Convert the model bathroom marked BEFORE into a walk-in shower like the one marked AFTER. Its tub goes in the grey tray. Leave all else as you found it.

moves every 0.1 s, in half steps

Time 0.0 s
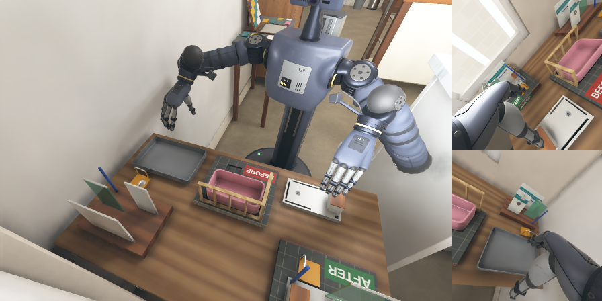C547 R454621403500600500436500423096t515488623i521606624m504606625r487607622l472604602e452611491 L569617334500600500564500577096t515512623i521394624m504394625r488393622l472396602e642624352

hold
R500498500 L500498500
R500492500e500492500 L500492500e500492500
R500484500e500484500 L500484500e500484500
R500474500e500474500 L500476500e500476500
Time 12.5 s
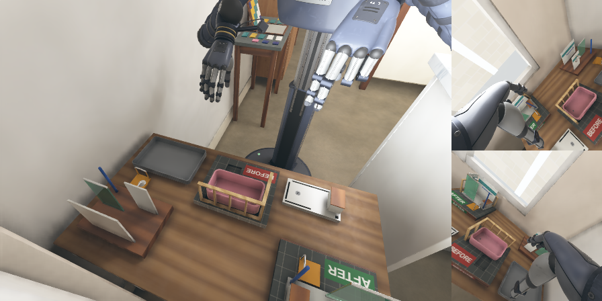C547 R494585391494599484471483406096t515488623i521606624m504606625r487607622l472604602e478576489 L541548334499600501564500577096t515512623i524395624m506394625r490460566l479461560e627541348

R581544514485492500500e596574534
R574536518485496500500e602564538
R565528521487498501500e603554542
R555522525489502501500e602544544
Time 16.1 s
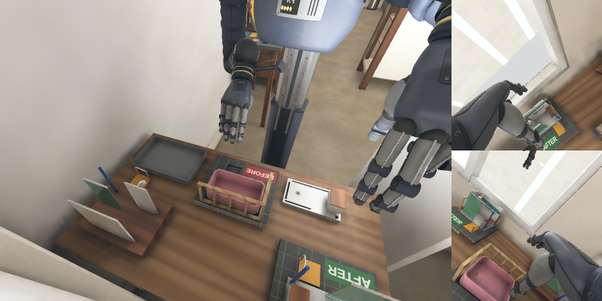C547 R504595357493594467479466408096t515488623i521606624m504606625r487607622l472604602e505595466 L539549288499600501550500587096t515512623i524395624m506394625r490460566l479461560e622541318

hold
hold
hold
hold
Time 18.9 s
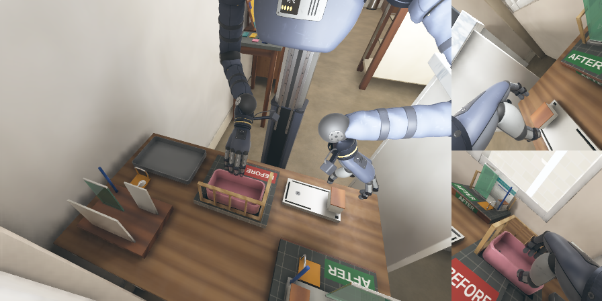C547 R507638357492594467479466408037t515521624i521573626m504573625r488574622l473576609e501593474 L584630331507599511415500552074t515498625i524409625m506409625r490460566l478461559e632556329

L516568517502472499500
L510546509502482501500
L503522503
L501508502500498500500
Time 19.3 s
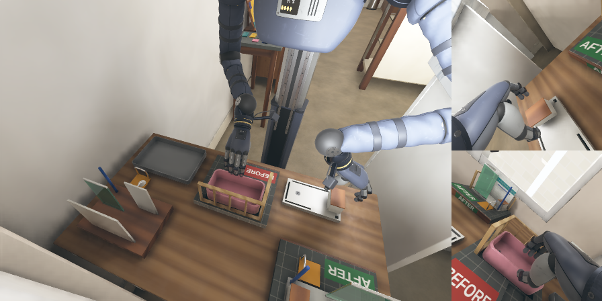C547 R507638357493594467479466408037t515521624i521573626m504573625r488574622l473576609e501593474 L586641334505599513408500539074t515498625i524409625m506409625r490460566l478461559e631560332

hold
hold
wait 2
R498512499t500504500i500495500m500497500r500496500l500496500e488500497
R498526499t500505500m500496500r500495500l500495500e479502492
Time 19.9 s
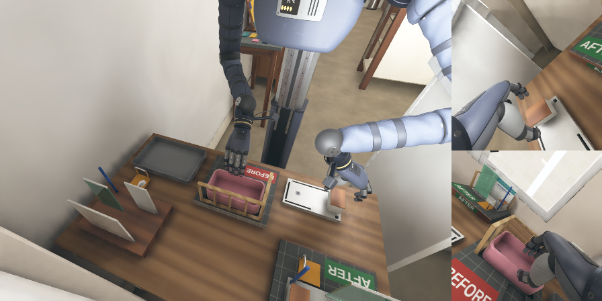C547 R507639357493594467479466408036t515521624i521572626m504572625r488573622l473576609e500593474 L586641334505599513408500539074t515498625i524409625m506409625r490460566l478461559e631561332

R498536499i500494500m500496500r500495500e490502491
R498540499t500504500i500494500m500496500r500495500l500495500e504502493
R500534500t500503500i500494500m500496500r500495500l500495500e510502494
R500526500t500503500i500494499m500496500r500495500l500495500 L500500500
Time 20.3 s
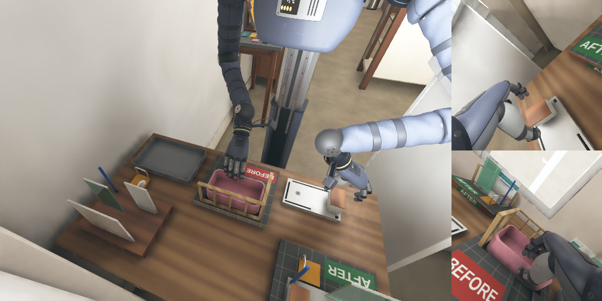C547 R507647356493594467479466408024t515527624i521564626m504567625r488567622l473569609e500594472 L586641334505599513408500539074t515498625i524409625m506409625r490460566l478461559e631561332

R500522500t500504500i500494499m500496500r500495500l500495500
R500520500i500495500m500496500r500495500l500495500
Rt500504500m500496500r500495500l500495500
R500502500t500504500i500496500m500496500r500495500l500495500
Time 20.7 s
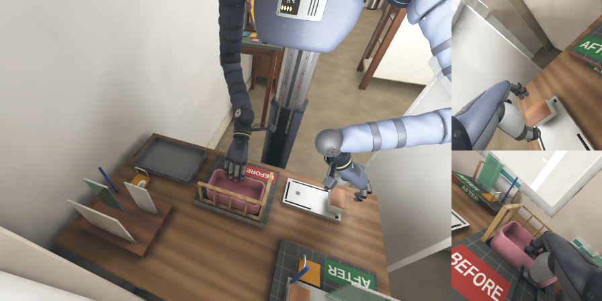C547 R507651356492594467479466408016t515530624i521559625m504563625r488561622l472564609e501594472 L586641334505599513408500539074t515498625i524409625m506409625r490460566l478461559e631561332

Rt500504500i500495500m500496500r500495500l500495500
Rt500504500i500495500m500496500r500495500l500495500
Rt500504500i500500499m500496500r500494500l500495500
Rt500499500i500501499m500496500r500495500l500495500
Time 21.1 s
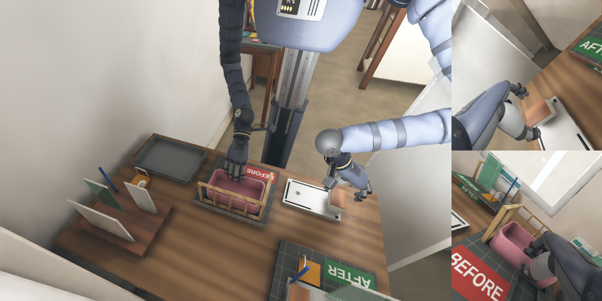C547 R507650356492594467479466408008t515534625i521556626m504557625r488554622l472557609e501594472 L586641334505599513408500539074t515498625i524409625m506409625r490460566l478461559e631561332

Rt500499500m500496500l500496500
Rm500496500
Ri500501500m500495500
Rt501508498i500497499m500499499r500499499
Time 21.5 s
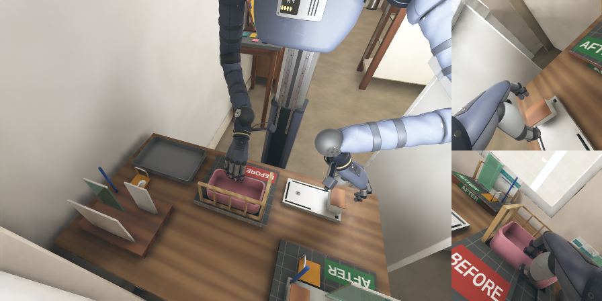C547 R507650356493594467479466408007t515533625i521557625m504553626r488551622l472553609e501594472 L586641334505599513408500539074t515498625i524409625m506409625r490460566l478461559e631561332

Rt501516495i499493498m500498498r500498499
Rt502522492i499490496m500497497r500497499
Rt502519493i499491497
Ri500490496m501495497r501496498l500499500
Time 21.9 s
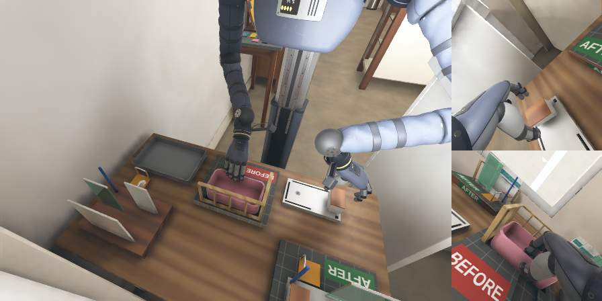C547 R507651356493594467479466408003t516537624i521556625m504553624r487551622l472553609e501594472 L586641334505599513408500539074t515498625i524409625m506409625r490460566l478461559e631561332

Rm501495498
R500496500t501517494
R500480500
R500462500
R497452503
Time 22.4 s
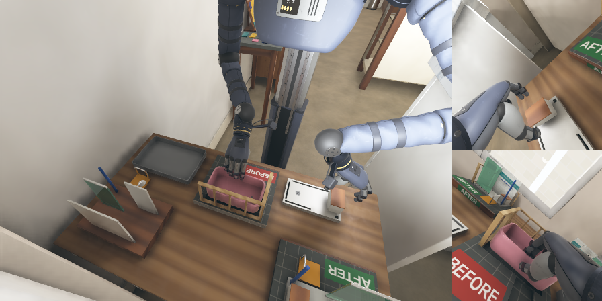C547 R507646356493594467479466408003t516536624i521556625m505553625r488551621l472553610e500594472 L586641334505599513408500539074t515498625i524409625m506409625r490460566l478461559e631561332

R489450510
R467450524
R442454540499502502500
R424464550e431470550
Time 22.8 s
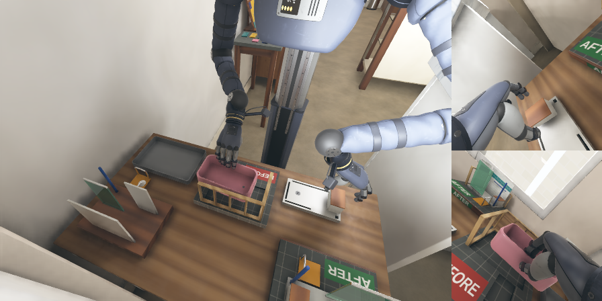C547 R498636362492594467479466408003t516537624i522556625m505553625r488550621l472552610e492591478 L586641334505599513408500539074t515498625i524409625m506409625r490460566l478461559e631561332

R419474555e425460554
R414480558e429454556
R416486558498502499500e437448556
R416492558e444446553
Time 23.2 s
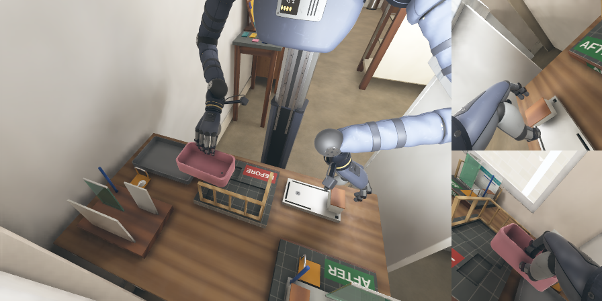C547 R480632374492594467478466409003t516537624i522556625m505553625r488550621l472552610e476582489 L586641334505599513408500539074t515498625i524409625m506409625r490460566l478461559e631561332

R416496558498502501500e454444550
R414502558e461446545
R414508558498502501500t499517494i499489496r500498499e471448540
R416514558
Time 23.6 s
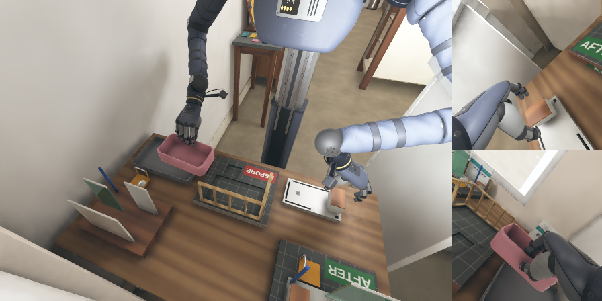C547 R462633387491593465477464409003t516537624i522556625m505553625r488550621l472552610e467570499 L586641334506599513408500539074t515498625i524409625m506409625r490460566l478461559e631561332

R418520557498502501500
R423528554
R431532548498502501500
R451532535
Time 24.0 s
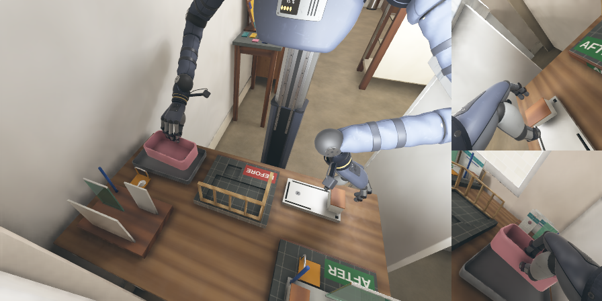C547 R446640397491593464476463410003t516537624i521556625m505553625r487551621l472552610e466564504 L586641334505599513408500539074t515498625i524409625m506409625r490460566l478461559e631561332

R471526521499502502500
R489514510
hold
hold
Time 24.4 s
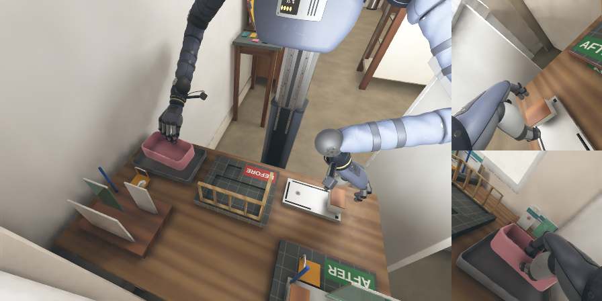C547 R443643399490593465476463410003t516537624i521556625m505553625r487551621l472552610e468565504 L586641334505599513408500539074t515498625i524409625m506409625r490460566l478461559e631561332

hold
R500498500
hold
hold
R498518499491500502500
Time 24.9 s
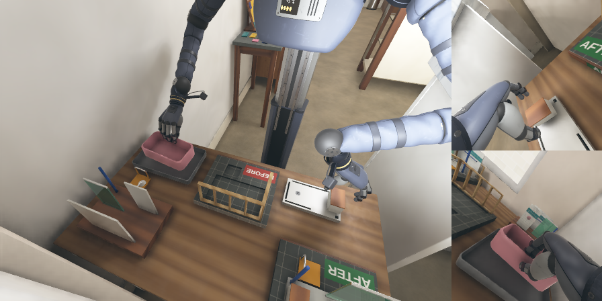C547 R443643399490593465476463410003t516537624i521556625m505553625r487551621l472552610e467565504 L586641334506599513408500539074t515498625i524409625m506409625r490460566l478461559e631561332

R498538501487502503500
R499546502491502502500t498517494i499488495m500496498r501497499l501499499
R502542501496500501500
R500532500498500501500
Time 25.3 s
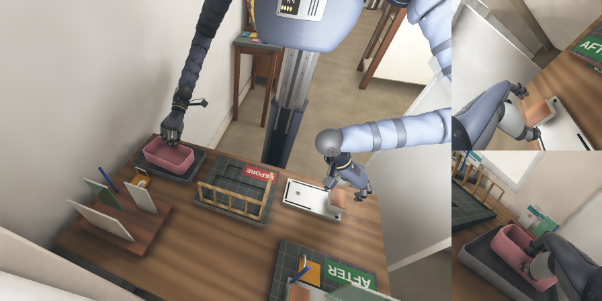C547 R443651399489591459476458413003t516537624i521556625m504553625r488550621l472552609e477573500 L586641334505599513408500539074t515498625i524409625m506409625r490460566l478461559e631561332

R499520502
hold
R502500501
hold
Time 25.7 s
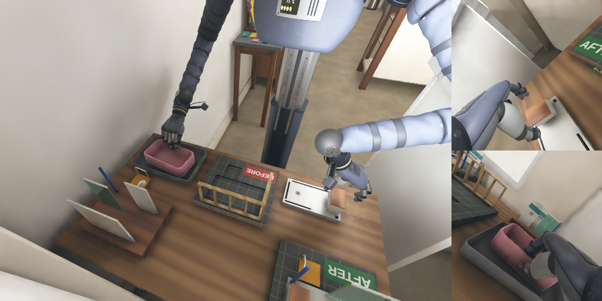C547 R443654399489590459476457413003t516537624i521556625m504553625r488550622l473552609e478575499 L586641334505599513408500539074t515498625i524409625m506409625r490460566l478461559e631561332

hold
hold
R500500500500500500500t499509497i499494498m500498499r500499499l500500501
Rt499500500i500499500m500499500r500499500l500499500
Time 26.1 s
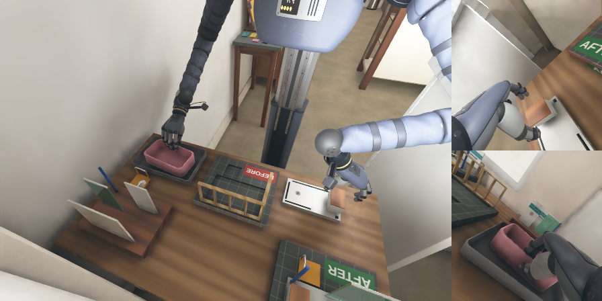C547 R443654399489591459476457413003t516537624i521556625m504553625r488550622l472552609e478575499 L586641334505599513408500539074t515498625i524409625m506409625r490460566l478461559e631561332

Rt500498500i500501500m500502500r500502500l500502500
R499498502t500497500i500503500m500503500r500503500l500503499
R499482502t500497500i500504500m500504500r500504500l500504500
R500464500t500492500i500508500m500510500r501507499l499510500
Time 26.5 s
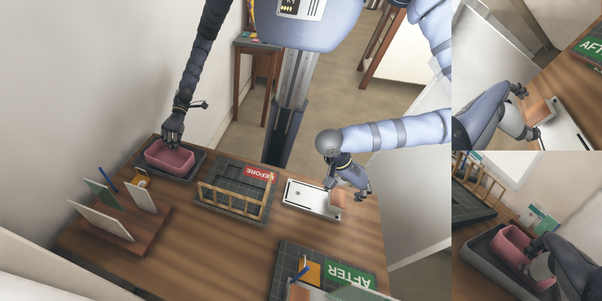C547 R443653399489590459476457413010t516533624i521560626m504556625r488553622l472555609e478574500 L586641334505599513408500539074t515498625i524409625m506409625r490460566l478461559e631561332

R500460500t500486500i500515500m500515500r500518500l500519501
R500466500t500488500i500512500m500515500r500515500
R500480500
Rr500507500l501505499
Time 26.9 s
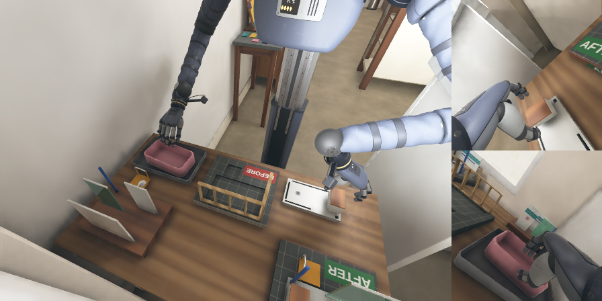C547 R443646399489590459476457413038t515520624i521573626m504573625r488570622l472573610e475570503 L586641334505599513408500539074t515498625i524409625m506409625r490460566l478461559e631561332

hold
R500500500
Rl500501500
hold
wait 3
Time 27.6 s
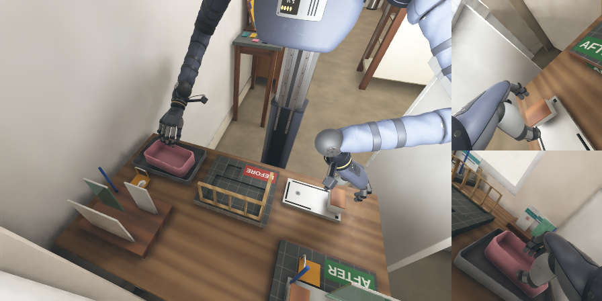C547 R443646399489590459476457413039t515520624i521573626m504573625r488574622l473576609e475570503 L586641334505599513408500539074t515498625i524409625m506409625r490460566l478461559e631561332

Re510506501
hold
Re517508498
hold
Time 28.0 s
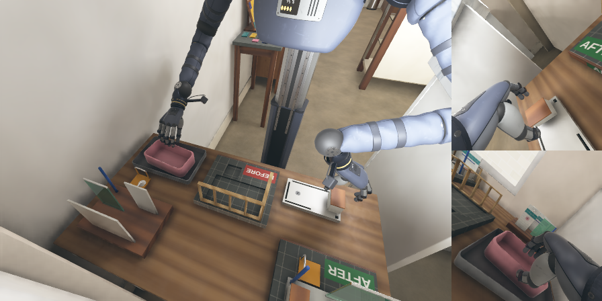C547 R443646399489590459476457413039t515520624i521573626m504573625r488574622l473576609e477571503 L586641334505599513408500539074t515498625i524409625m506409625r490460566l478461559e631561332

Re521510497
Re526514497
Re532516496
Re539520492
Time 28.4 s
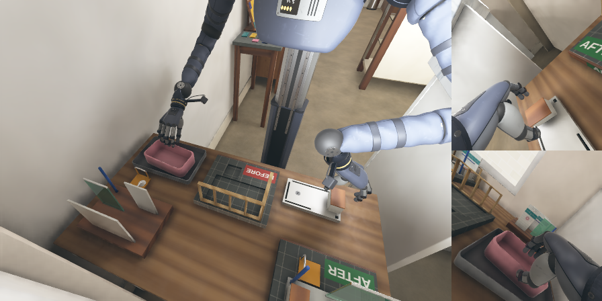C547 R443646399489590459476457413039t515520624i521573626m504573625r488574622l473576609e482574502 L586641334505599513408500539074t515498625i524409625m506409625r490460566l478461559e631561332

Re554526485
R500498500e566534476
Re575538466
R500500500e578538455
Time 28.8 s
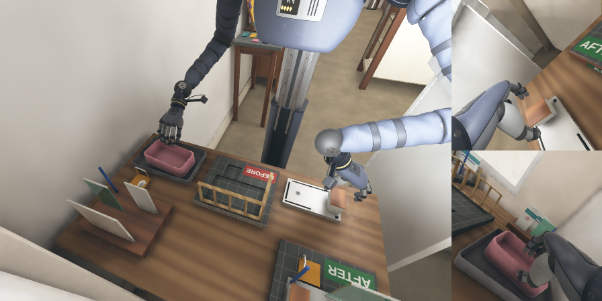C547 R443645399489590459476457413039t515520624i521573626m504573625r488574622l473576609e496581498 L586641334505599513408500539074t515498625i524409625m506409625r490460566l478461559e631561332

Re579538445
Re575536435
Re571534428
R500500500e552524439
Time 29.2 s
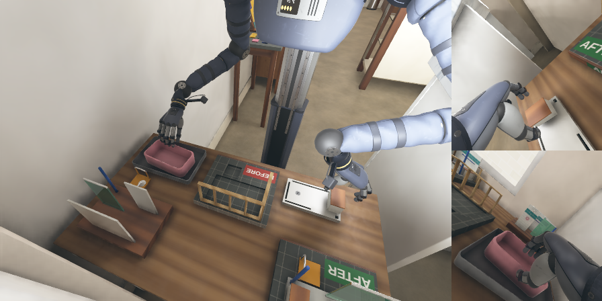C547 R443646399489590459476457413039t515520624i521573626m504573625r488574622l473576609e512588484 L586641334505599513408500539074t515498625i524409625m506409625r490460566l478461559e631561332

Re525512469
hold
hold
hold
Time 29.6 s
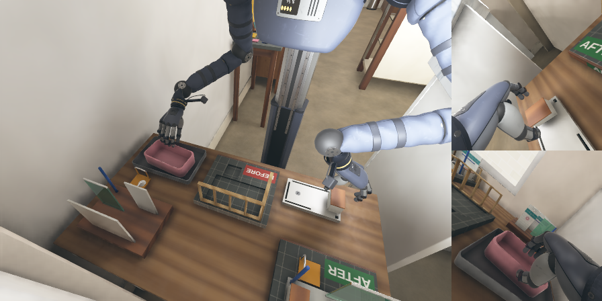C547 R443646399489590459476457413039t515520624i521573626m504573625r488574622l473576609e515590481 L586641334505599513408500539074t515498625i524409625m506409625r490460566l478461559e631561332

L501512498t500499500i500502500m500502500
L499526496t500496500i500505500m500505500
L499534498
L499536498499498502500t500496500i500505500m500505500
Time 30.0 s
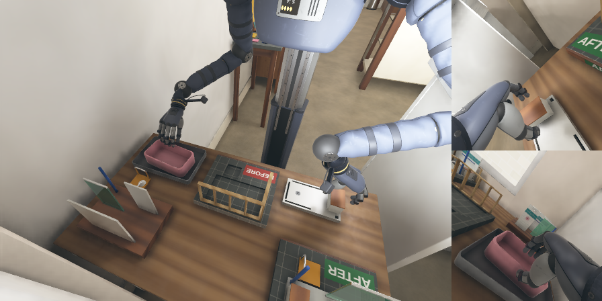C547 R443646399489590459476457413039t515520624i521573626m504573625r488574622l473576609e515590481 L586647333505599513408500539066t515494625i524413625m506413625r490460566l478461559e630563332

L500532500t500496500i500505500m500505500
L500526500500500500500t500496500i500505500m500505500
L500520500t500496500i500505500m500505500
L500518500t500496500i500505500m501505500
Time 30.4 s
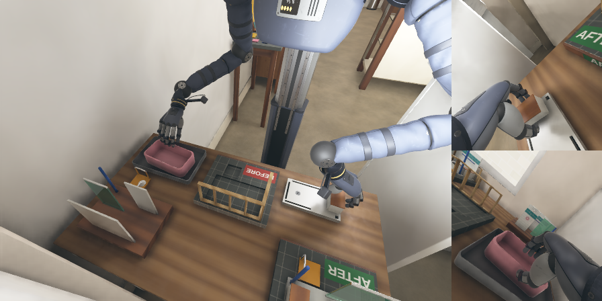C547 R443646399489590459476457413039t515520624i521573626m504573625r488574622l473576609e515590481 L586652333505599513408500539058t515491625i524418625m506418625r490460566l478461559e628565334

L500512500t500496500i500505500m501505500
Lt500496500i500505500m500505500
Lt500496500i500505500m500505500
Lt500496500i500505500m500505500
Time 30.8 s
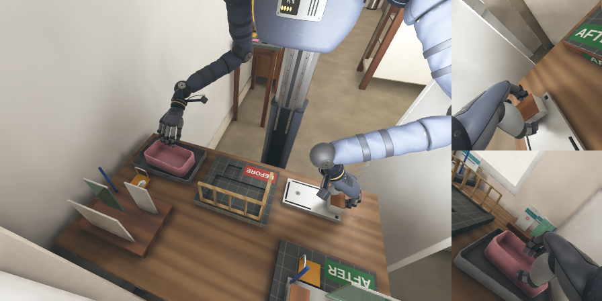C547 R443646399489590459476457413039t515520624i521573626m504573625r488574622l473576609e515590481 L586653333505599513408500539047t515486625i524424625m506424625r490460566l478461559e628566334

Lt500496500i500502500m500505500
Lt500495500i500499500m500505500
Lt500495500m500502500
R499498498502500501500 Lt500499500i500501500
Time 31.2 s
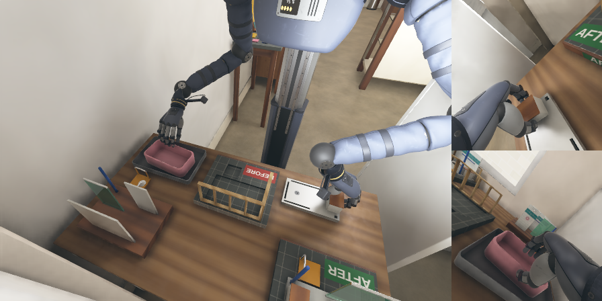C547 R443646399489591459476457413039t515520624i521573626m504573625r488574622l473576609e515590481 L586653333505599513408500539041t515482625i524425625m506428626r490460566l478461559e628566334

R487480486508502500500e473496516 Lt501487498i499508499m500507498r500500499
R473462468516504500500e447496521 Lt502474493i499515497m499514495r500500497l501500497
R453454444525506500500e422506498 Lt503464488i498518495m499518492
R437456425531508500500e405520460 Li499516496m499518493r500500497
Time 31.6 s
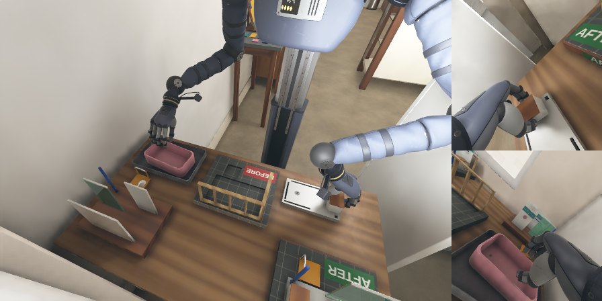C547 R436638391487595472473470408039t515520624i521573626m504573625r488574622l473576609e505590482 L586653333505599513408500539036t516480624i523429625m506429625r490460564l479461557e628566334

R427468416533510501500e405526423 Lt503465488i498518495m499519493r500500497l501499498
R424484413533510501500e417526393 Ll501499498
R428502414531510500500e427518377 Lr500500497l500499498
R436516421529508501500e437506381 L502496501
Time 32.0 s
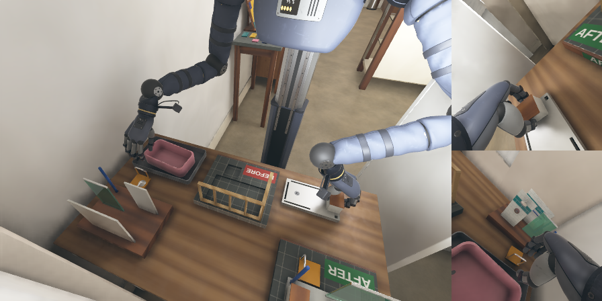C547 R420637373486599496467492406039t515520624i521573626m504573625r488574622l473576609e486595461 L586653333505599513408500539036t515480624i523429625m506429625r490460561l479460554e628566334

R455524442522506502500e455498411 L501484502500502500500r500499497l500500498
R474526466514504502500 L499470504500508500500
R489518487 L498466508500518500500t502465488r500499497l500499498e507482488
L498466514500526500500e507482489
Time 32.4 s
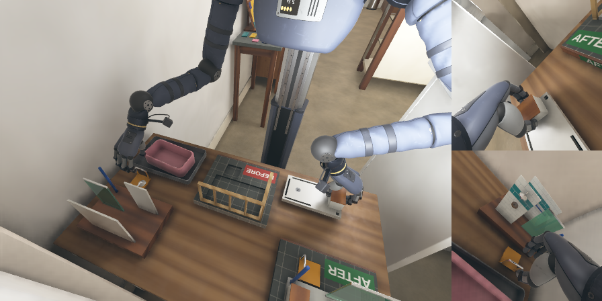C547 R415641367486599506465500406039t515520624i521573626m504573625r488574622l473576609e480594448 L586648334507599512412500547036t516480625i523429625m506429625r490459558l479459552e629564333

L495466519499532502500e506484491
L490468522499536502500t501465488r500499499l500499499
L486470521500538500500
L484470523500538500500
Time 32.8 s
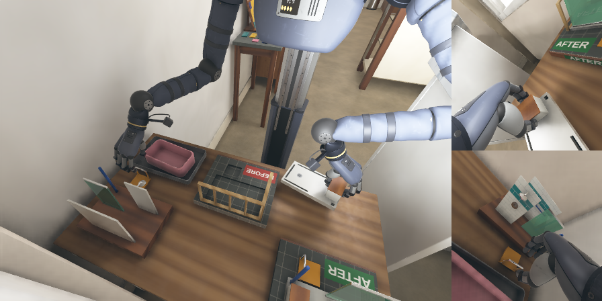C547 R415641367485599505465500406039t515520624i521573626m504573625r488574622l473576609e480594448 L584642338509599510425500566036t516480625i523429625m506429625r490458557l478458551e630561331

L479470523500538500500r499499499
L477472525502538501500
L475474524502538501500
L472474526500538500500e480496488
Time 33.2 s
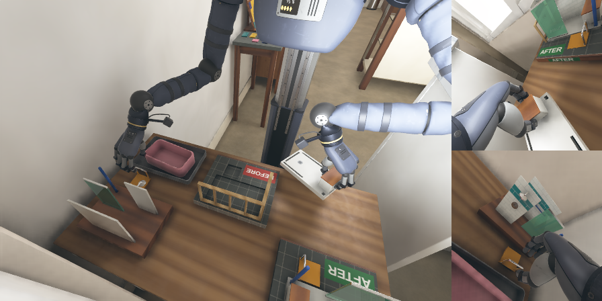C547 R415641367485599505465500406039t515520624i521573626m504573625r488574622l473576609e480594448 L579636343512599507449500586036t516480625i523429625m506429625r489457556l478458551e628561330

L470474527499538502500t500465487e475496487
L466476528502538501500e472498488
L461476529502538501500e467502491
L459476528500536500500e463504492
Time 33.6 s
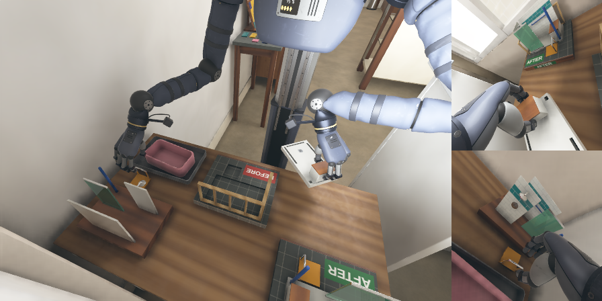C547 R415641367485599505465500406039t515520624i521573626m504573625r488574622l473576609e480594448 L572632348513599504472500596036t515480624i523429625m506429625r489457556l478458551e621561328

L455478529500536500500e457504491
L452480531502538501500e453502491
L448482532502538501500e450502493
L449484528502534501500e450502495
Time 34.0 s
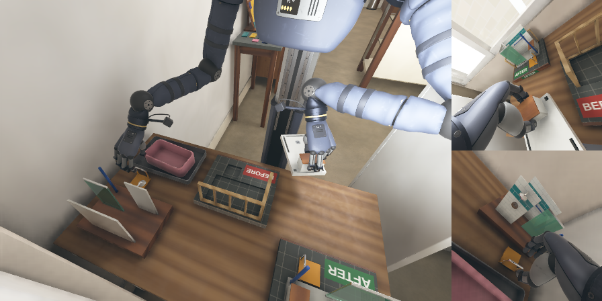C547 R415641367485599505465500406039t515520624i521573626m504573625r488574622l473576609e480594448 L561627355514599499502500600036t514480624i523429625m506429625r489457556l478458551e611562326

L468488518502522501500
L488494507
hold
hold
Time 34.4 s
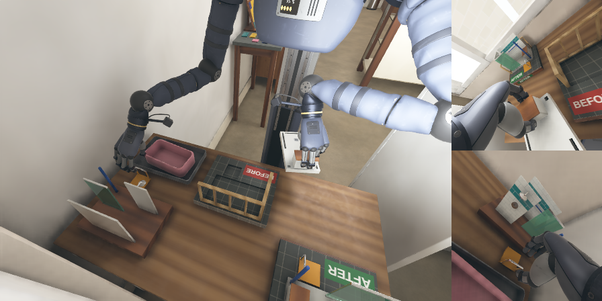C547 R415641367485599505465500406039t515520624i521573626m504573625r488574622l473576609e480594448 L558626357513599499509500600036t514480624i523429625m506429625r489457556l478458551e607562325

hold
hold
L474494514500516500500
L446490525500530500500
